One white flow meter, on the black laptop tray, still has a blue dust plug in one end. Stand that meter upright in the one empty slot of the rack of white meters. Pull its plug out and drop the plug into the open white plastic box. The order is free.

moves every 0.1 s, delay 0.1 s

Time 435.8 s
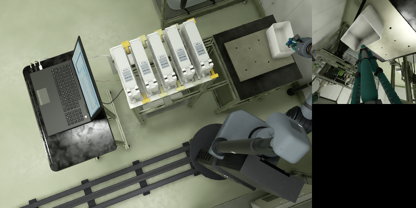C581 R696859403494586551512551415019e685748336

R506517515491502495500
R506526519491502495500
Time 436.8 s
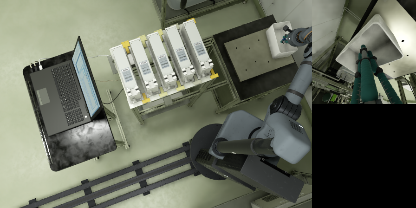C581 R701883417503594533513533406019e678774354

hold
hold
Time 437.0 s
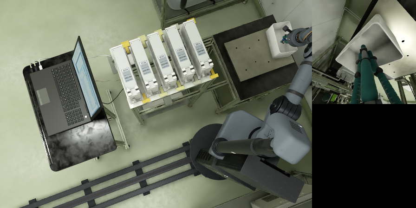C581 R701883417503594534513533406019e678774354

hold
hold
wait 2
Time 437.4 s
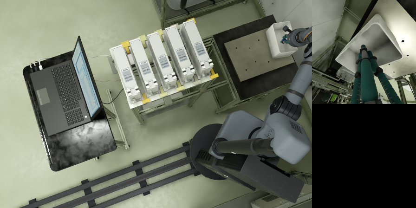C581 R701883417503594533513533406019e678774354

R500501500500500500519
hold
hold
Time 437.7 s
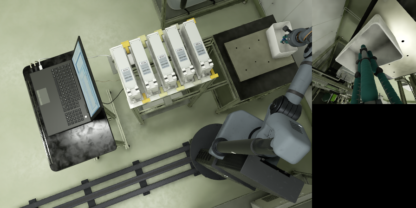C581 R701884417503594533513533406021e678774354

hold
hold
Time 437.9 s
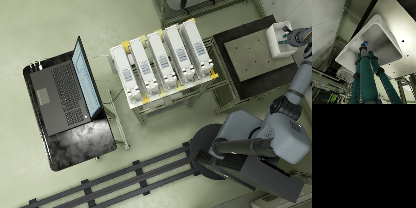C581 R701884417503594533513533406036e678774354

hold
R499496498
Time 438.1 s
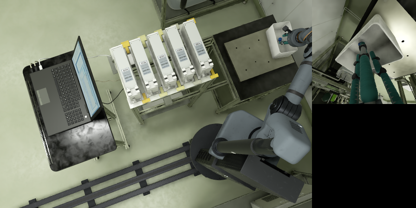C581 R701884417503594533513533406039e678774354

R499488496
R499478492
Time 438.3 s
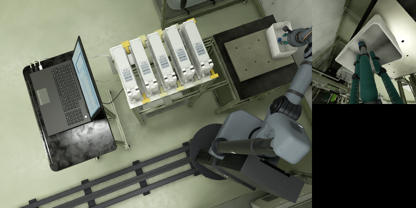C581 R700882416503594534513533406039e678771353

R499469488
R499463486
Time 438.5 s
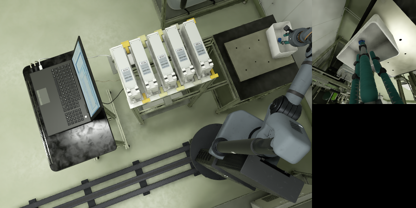C581 R700878415503594534513533407039e678768352

R499461486
R498465487
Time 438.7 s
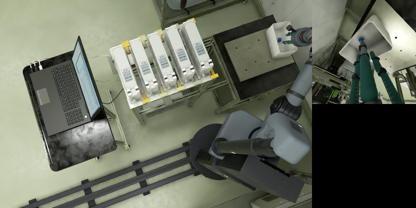C581 R700868411504594534513534407039e677756348

R498474490
R499484494
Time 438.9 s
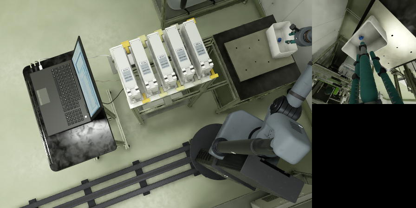C581 R700861409504594534513534407039e676751345

R500493498
hold
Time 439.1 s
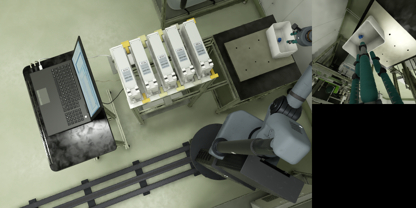C581 R700858408503594534513533407039e676749344

R500500500
hold
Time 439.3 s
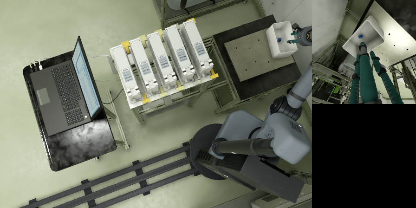C581 R700858408503594534513533406039e676749344

hold
hold
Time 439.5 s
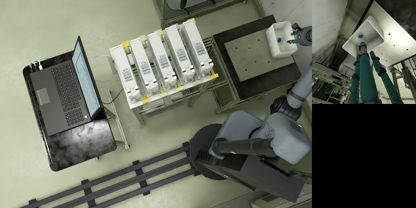C581 R700858407503594534513533406039e676749344

hold
hold
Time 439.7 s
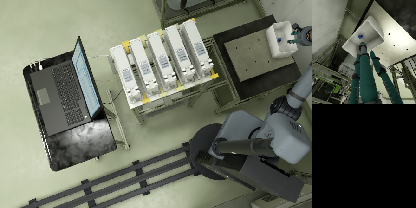C581 R700858407503594533513533406039e676749344

hold
hold
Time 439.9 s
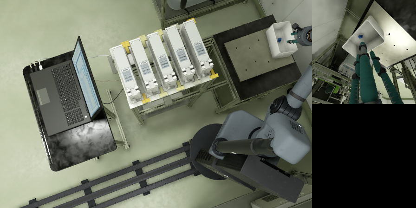C581 R700858407503594533513533406039e676749344

hold
hold
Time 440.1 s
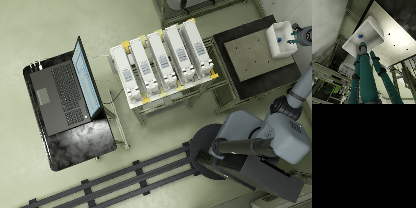C581 R700858407503594533513533406039e676749344

done
